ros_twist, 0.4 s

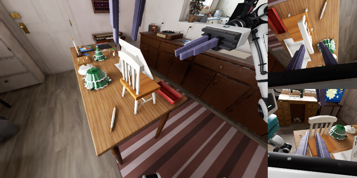R 458 -232 317, -3 92 -39, 100 3 1, 23. L 476 -30 377, 32 10 -94, -30 95 0, 50. Base. Head -8 42. Camera 152 -12 442, 74 -10 -67, -14 -99 0

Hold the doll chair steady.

right_twist: {linear: {x: 0.050, y: 0.135, z: -0.096}, angular: {x: -0.18, y: -0.03, z: 0.53}}
right_gripper: {position: 0.023}
left_twist: {linear: {x: 0.029, y: -0.050, z: -0.038}, angular: {x: 0.00, y: 0.01, z: 0.23}}
left_gripper: {position: 0.050}
cmd_vel: {linear: {x: 0.000, y: 0.000}, angular: {z: 0.000}}
head: {pan: 0.00, tilt: 0.00}
